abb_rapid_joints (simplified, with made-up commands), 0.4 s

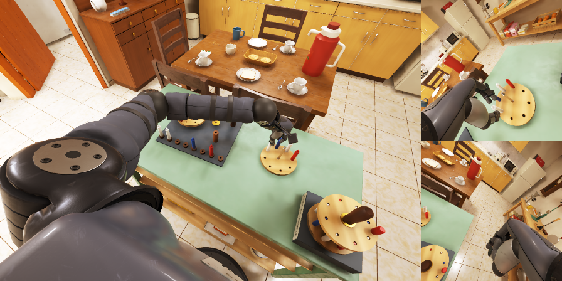R joints -25 131 31 114 94 -49 53, 530 -274 406, 0 0 -100, 100 0 0, 0, tips 21 44 80, 18 48 125, 6 44 75, -10 40 66, -23 39 60. L joints 58 38 -72 100 40 -61 44, 583 111 139, 3 -2 -100, -94 34 -3, 22, tips 15 -28 124, 24 -65 125, 6 -66 125, -10 -41 63, -22 -40 58. Torso joints 829. Base. Head 39 52. Camera 108 47 673, 47 38 -79, 63 -78 0
T_ROB_R: MoveAbsJ [-24.7,130.9,30.7,113.5,94.3,-49.4,53.1], v10, fine, tool0;
T_ROB_R: g_MoveTo 0.0;
T_ROB_R: Set_thumb [21.2,44.1,80.2];
T_ROB_R: Set_index [17.6,47.6,124.5];
T_ROB_R: Set_middle [6.2,43.6,74.7];
T_ROB_R: Set_ring [-10.1,40.2,66.4];
T_ROB_R: Set_little [-22.6,39.2,59.8];
T_ROB_L: MoveAbsJ [58.3,38.4,-72.4,100.1,39.6,-61.1,44.4], v10, fine, tool0;
T_ROB_L: g_MoveTo 22.1;
T_ROB_L: Set_thumb [15.0,-28.3,124.2];
T_ROB_L: Set_index [23.6,-65.2,125.2];
T_ROB_L: Set_middle [6.1,-65.5,124.9];
T_ROB_L: Set_ring [-9.8,-41.0,63.0];
T_ROB_L: Set_little [-21.8,-39.9,57.8];
Set_torso [829.4];
Set_base [0.0,0.0,0.0];
Set_head [38.8,52.4];

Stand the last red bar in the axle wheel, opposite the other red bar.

T_ROB_R: MoveAbsJ [-24.7,130.9,30.7,113.6,94.3,-49.4,53.2], v10, fine, tool0;
T_ROB_R: Set_thumb [20.9,43.8,80.4];
T_ROB_R: Set_index [17.3,48.0,124.1];
T_ROB_R: Set_middle [6.4,43.0,74.8];
T_ROB_R: Set_ring [-10.2,40.6,66.9];
T_ROB_R: Set_little [-22.3,38.3,60.5];
T_ROB_L: MoveAbsJ [54.8,55.0,-72.0,112.6,43.1,-56.4,42.6], v300, fine, tool0;
T_ROB_L: Set_thumb [15.1,-28.1,124.2];
T_ROB_L: Set_index [23.6,-64.8,125.2];
T_ROB_L: Set_middle [6.1,-65.4,124.9];
T_ROB_L: Set_ring [-9.9,-41.0,65.0];
T_ROB_L: Set_little [-21.1,-39.4,59.1];
Set_base [0.1,0.0,0.0];
